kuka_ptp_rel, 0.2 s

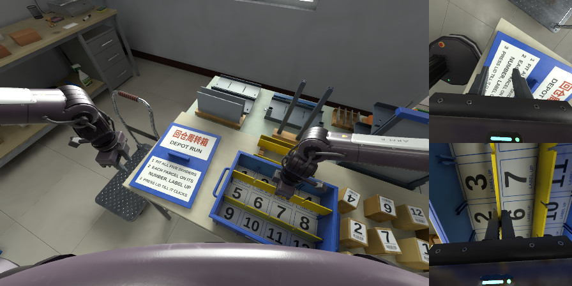R joints 86 59 -117 117 -63 -15 80, 362 -243 879, 0 0 -100, -91 42 1, 4. L joints -53 128 27 111 -53 10 49, 433 324 963, 0 0 -100, 100 0 0, 40. Torso joints 811. Base. Head 0 54. Camera 129 0 1513, 58 0 -81, 0 -100 0

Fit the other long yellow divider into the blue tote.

R: PTP_REL {A1 -3.93, A2 -1.86, A3 -0.95, A4 -3.68, A5 4.10, A6 -1.82, A7 -2.33}
R: GRIP(0.0)
